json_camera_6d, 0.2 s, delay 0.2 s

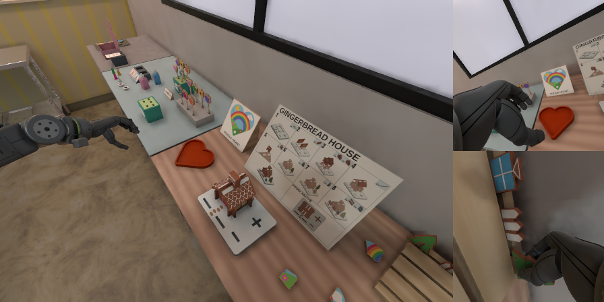R 798 472 462, 36 91 19, 73 -40 55, 3, tips 13 30 105, 18 47 106, 3 45 104, -11 41 103, -23 42 92. L -296 -39 593, 39 49 78, -34 86 -38, 45, tips 12 -10 104, 18 -68 106, 4 -68 105, -10 -69 102, -23 -70 92. Base. Camera 703, 0 -69 -72
{"right": {"position": [0.798, 0.472, 0.462], "rotation": [-0.576, 0.058, 0.815, 0.733, -0.405, 0.547], "gripper": 0.003, "thumb": [0.013, 0.030, 0.105], "index": [0.018, 0.047, 0.106], "middle": [0.003, 0.045, 0.104], "ring": [-0.011, 0.041, 0.103], "little": [-0.023, 0.042, 0.092]}, "left": {"position": [-0.296, -0.039, 0.593], "rotation": [0.856, 0.112, -0.505, -0.335, 0.864, -0.376], "gripper": 0.045, "thumb": [0.012, -0.010, 0.104], "index": [0.018, -0.068, 0.106], "middle": [0.004, -0.068, 0.105], "ring": [-0.010, -0.069, 0.102], "little": [-0.023, -0.070, 0.092]}, "base": [0.000, 0.000, 0.000]}

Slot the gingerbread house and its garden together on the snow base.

{"right": {"position": [0.798, 0.462, 0.451], "rotation": [-0.576, 0.058, 0.815, 0.733, -0.405, 0.547], "gripper": 0.000, "thumb": [0.014, 0.044, 0.100], "index": [0.017, 0.036, 0.102], "middle": [0.003, 0.043, 0.103], "ring": [-0.010, 0.038, 0.101], "little": [-0.023, 0.041, 0.092]}, "left": {"position": [-0.296, -0.039, 0.592], "rotation": [0.856, 0.112, -0.505, -0.335, 0.864, -0.376], "gripper": 0.045, "thumb": [0.013, -0.010, 0.104], "index": [0.018, -0.067, 0.105], "middle": [0.004, -0.067, 0.105], "ring": [-0.011, -0.068, 0.102], "little": [-0.023, -0.070, 0.091]}, "base": [0.000, 0.000, 0.000]}
